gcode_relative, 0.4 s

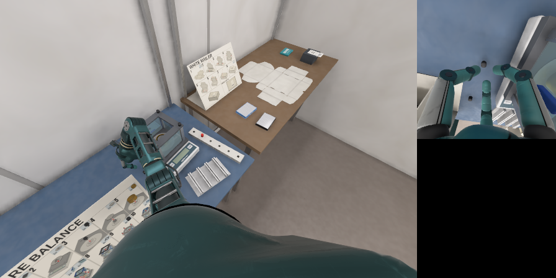R 548 184 78, -1 -2 -100, 29 -96 1, 28, tips 0 -22 153, 20 11 153, -19 11 153. Base. Camera 100 -22 781, 56 -18 -81, -30 -95 0

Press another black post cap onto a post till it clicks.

G91 G1 X-6.7 Y-0.4 Z-29.3 A0.6 B-0.4 C-1.8 S28.1
